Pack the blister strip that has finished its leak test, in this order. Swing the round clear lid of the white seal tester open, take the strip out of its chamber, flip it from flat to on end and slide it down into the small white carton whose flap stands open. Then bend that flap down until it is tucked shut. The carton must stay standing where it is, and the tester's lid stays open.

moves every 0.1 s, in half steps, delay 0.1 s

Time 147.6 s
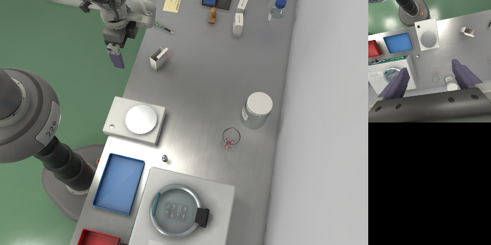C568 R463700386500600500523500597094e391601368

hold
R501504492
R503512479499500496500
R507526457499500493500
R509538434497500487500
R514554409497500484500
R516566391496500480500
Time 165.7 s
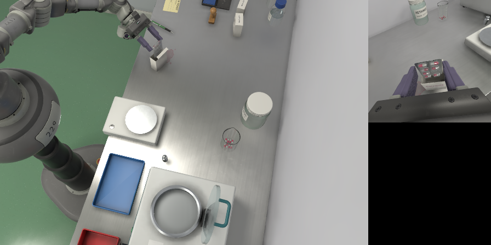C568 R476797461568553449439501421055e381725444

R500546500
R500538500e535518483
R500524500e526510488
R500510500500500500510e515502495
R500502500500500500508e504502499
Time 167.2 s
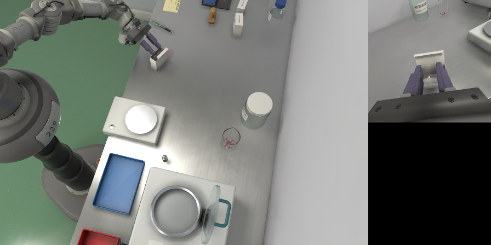C568 R476803462570550449440501420024e385728441

R500448497482486470500e454502508
R512450490480484467500e462512501
R530468477480482465500e481526490
R544484465481482466500e500536482
R547498462484484469500e519536476
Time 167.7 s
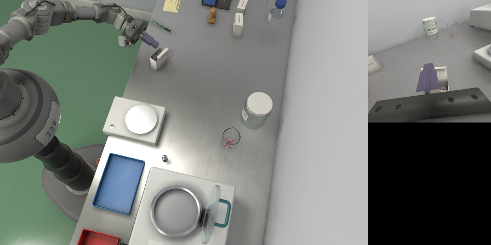C568 R478794460584526452450503413000e377730442

R542502466488488476500e529528478
R526510478491492484500e532516483
R515516487e534508487
R502518499e526506491
R495514504e518502493
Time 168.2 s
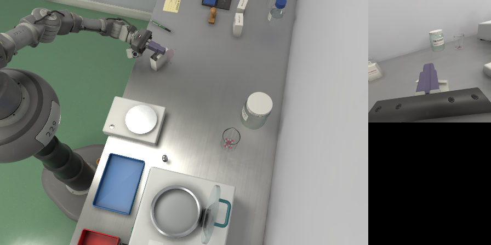C568 R485796454590510457457502410000e382735438

R487508509e507498499
R482502513501500502500e498494504
R479502515505500506500e489486515
R480504517509500511500
R477508520514500517500
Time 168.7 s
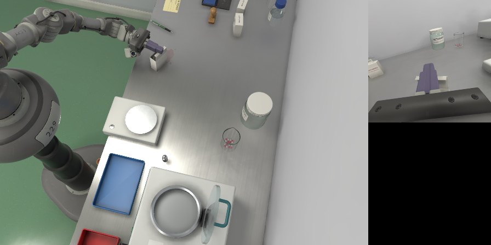C568 R482797456590512457457503410000e384735438

R474516519518502521500
R474522519519502526500
R478528517521502527500
R485528513517502522500
R489526509514502517500
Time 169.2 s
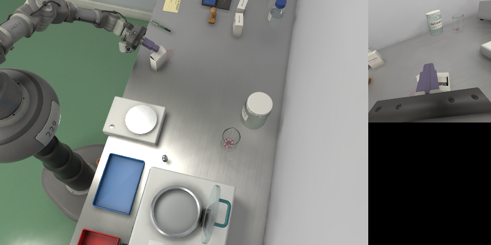C568 R477801460586532460455508411000e380726443

R493524504509502511500
R497520503
R497514500
hold
hold
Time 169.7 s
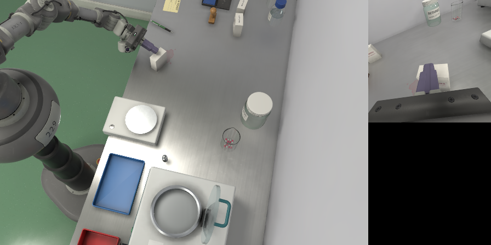C568 R476806461583539461454510412000e381725443

hold
R500486500500500503510
R498470501500500503540
R482446510500500500540
R463434516500500500540
R446428523500500500540
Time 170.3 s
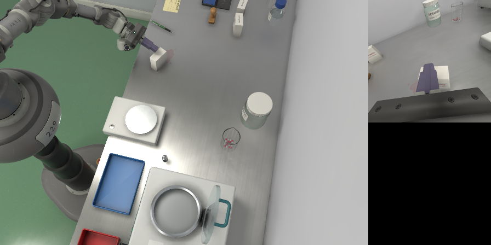C568 R476802462583540461454509412001e379721446

R441432527500500500540
R450446522499502498540
R463462516499502498532
R480478507
hold
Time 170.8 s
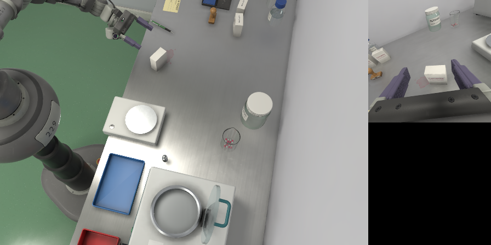C568 R465789467583540461454509412094e367708451

hold
hold
hold
hold
hold
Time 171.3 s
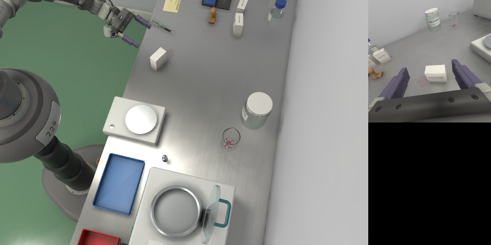C568 R464788467583540461454509412094e366707451

hold
R500500500
hold
hold
hold
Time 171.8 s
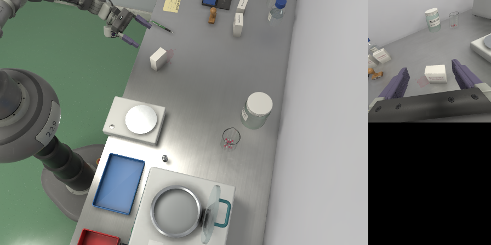C568 R464788467583539461454509412094e367707451

done
